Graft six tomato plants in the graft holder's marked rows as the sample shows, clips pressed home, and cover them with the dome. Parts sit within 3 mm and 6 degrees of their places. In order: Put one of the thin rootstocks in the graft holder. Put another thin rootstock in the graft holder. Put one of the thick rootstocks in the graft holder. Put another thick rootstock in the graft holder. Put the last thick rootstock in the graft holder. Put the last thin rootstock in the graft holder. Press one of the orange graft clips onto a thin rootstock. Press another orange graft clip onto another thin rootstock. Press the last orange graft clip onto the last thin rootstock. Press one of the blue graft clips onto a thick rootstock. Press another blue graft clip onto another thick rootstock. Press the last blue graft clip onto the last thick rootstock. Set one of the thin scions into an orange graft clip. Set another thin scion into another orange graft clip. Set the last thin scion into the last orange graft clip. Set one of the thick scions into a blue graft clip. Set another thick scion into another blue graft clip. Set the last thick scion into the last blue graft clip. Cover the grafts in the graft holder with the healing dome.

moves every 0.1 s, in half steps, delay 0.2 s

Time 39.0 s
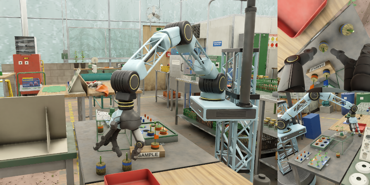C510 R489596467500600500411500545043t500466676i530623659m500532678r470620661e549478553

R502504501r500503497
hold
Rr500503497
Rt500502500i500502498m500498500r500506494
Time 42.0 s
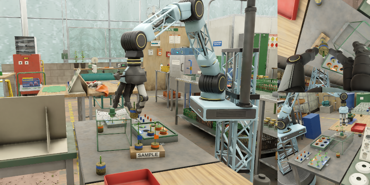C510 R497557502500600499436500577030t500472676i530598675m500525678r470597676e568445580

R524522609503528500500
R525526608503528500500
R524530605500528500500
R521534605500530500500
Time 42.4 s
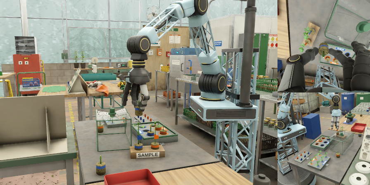C510 R502561525500600499453500588030t500472676i530595676m500525678r470594676e576437591

R523538604501530498500
R522544601503532500500
R521554595503534500500
R518564586503534500500
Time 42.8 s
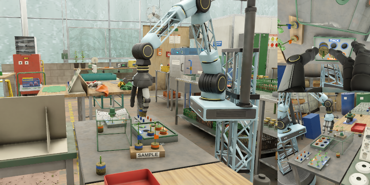C510 R506569546500600499473501596030t500472676i530595676m500525678r470594676e582432600

R514574561500524500500
R508576535500514500500
R504560515
R501538506
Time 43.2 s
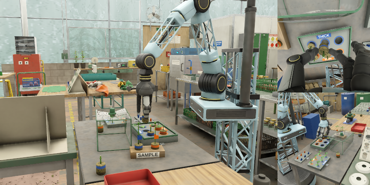C510 R510582561500600499493501600030t500472676i530595676m500525678r470594676e582432603

R502516501
R503506500
hold
R500500500
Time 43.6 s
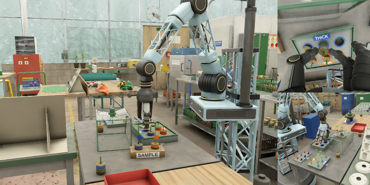C510 R510589562500600499494501600030t500472676i530595676m500525678r470594676e577434600

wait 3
R500506500
R502512501
R502518501
R502522501
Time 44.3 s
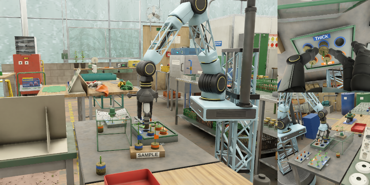C510 R510590562500600500494500600030t500472676i530595676m500525678r470594676e577434599

R502526501
R500528500
R500522500e482508495
R500516500e487506498
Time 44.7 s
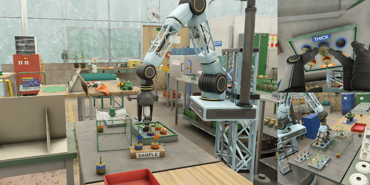C510 R510595562500600500494500600030t500472676i530595676m500525678r470594676e574436598

Re493504500
R502504501
hold
hold
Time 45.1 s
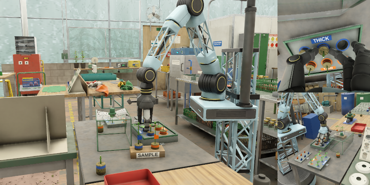C510 R510598562500600500494500600030t500472676i530595676m500525678r470594676e571437597

R500500500
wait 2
R500500500t500504499m500494499
R500502500t500499500m500499500
Rm500501500
Rt500499500
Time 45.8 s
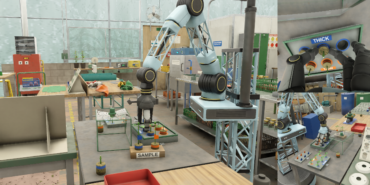C510 R510598562500600500494500600030t500472676i530595676m500525678r470594676e571437597

Rt500499500m500501500
Rt500499500i500502499m500501500r500502499
Rt500495500i500504498m500505500r500504498
R500496500t500494500i500515492m500506500r500516491
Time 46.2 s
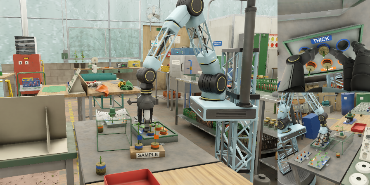C510 R510599562500600500494500600034t500470676i530595676m500527678r470594676e571438596

R500484500t500496500i500517491r500520489
R500466500i500516490r500516490
R497438493i500514490r500514490
R491414481i500511491r500510493
